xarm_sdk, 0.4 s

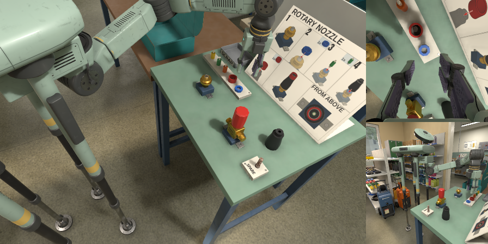R 695 -322 977, 1 1 -100, 66 -75 0, 45. Base. Camera 22 -611 1543, 46 40 -79, 69 -72 4
arm.set_servo_cartesian([694.7, -321.8, 976.5, -179.9, -0.7, 41.4])
arm.set_gripper_position(318)
base.move(0.0, 0.0, 0.0)

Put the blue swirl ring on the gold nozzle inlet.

arm.set_servo_cartesian([695.9, -321.9, 961.7, -180.2, -0.3, 43.6])
base.move(0.0, 0.1, 0.0)
